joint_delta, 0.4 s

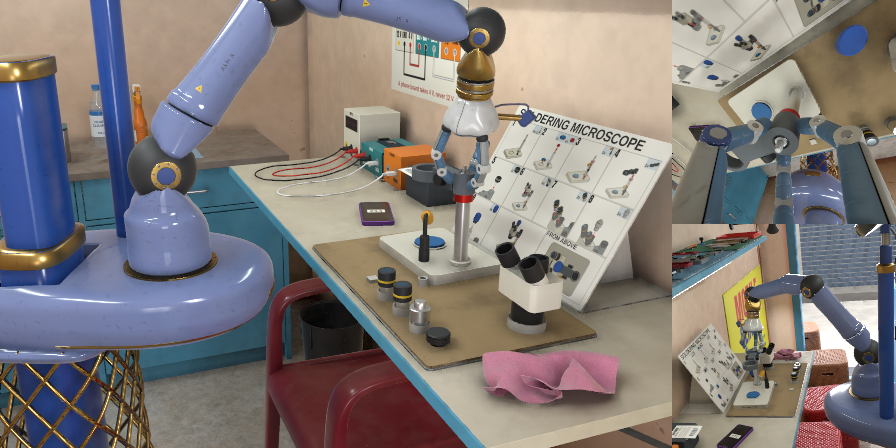R joints -22 31 -30 79 28 77 115, 567 70 190, -2 21 -98, -60 -79 -15, 32, tips 0 -24 146, 20 11 145, -21 11 146. Torso joints 541. Base. Camera 397 -1118 507, -4 95 -32, 100 4 -1

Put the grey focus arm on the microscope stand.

R500499500502500500499504t500497501i501500500m498501500 B500500500
